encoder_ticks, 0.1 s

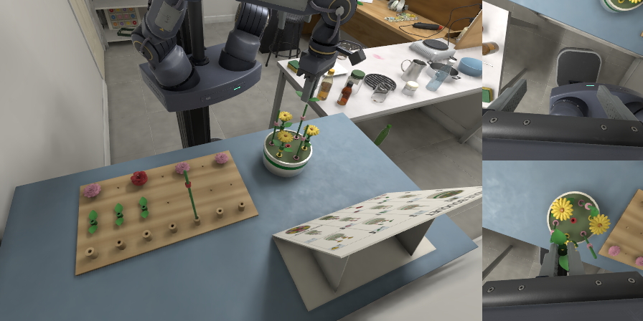R joints -22 53 21 60 -33 84 33, 531 42 258, 0 0 -100, 21 -98 0, 14. L joints -32 -8 -6 110 -19 87 28, 296 193 351, 0 0 -100, 0 -100 0, 110. Torso joints 575. Camera 863 -456 632, -49 41 -76, 59 81 6
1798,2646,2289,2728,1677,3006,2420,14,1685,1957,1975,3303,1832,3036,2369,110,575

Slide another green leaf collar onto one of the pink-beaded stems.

1777,2663,2275,2729,1685,2989,2495,0,1685,1957,1975,3303,1832,3036,2369,110,575
